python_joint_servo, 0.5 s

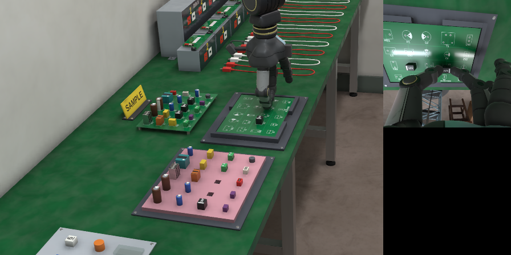R joints -16 34 -23 126 25 23 52, 573 -46 35, 1 -6 -100, 20 -98 6, 15, tips 0 -22 176, 30 111 167, 0 17 178, -30 110 168. Torso joints 474. Camera -110 1329 736, 50 -74 -45, -85 -52 -9
arm.servo_j([-0.287, 0.595, -0.405, 2.206, 0.443, 0.399, 0.901])
arm.gripper.move(0.015)
arm.move_thumb(0.000, -0.022, 0.176)
arm.move_index(0.030, 0.111, 0.167)
arm.move_middle(0.000, 0.017, 0.178)
arm.move_ring(-0.030, 0.110, 0.168)
torso.move(0.474)

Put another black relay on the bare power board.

arm.servo_j([-0.266, 0.602, -0.387, 2.204, 0.453, 0.394, 0.886])
arm.gripper.move(0.001)
arm.move_thumb(0.000, -0.019, 0.175)
arm.move_index(0.030, 0.112, 0.167)
arm.move_middle(0.000, 0.013, 0.176)
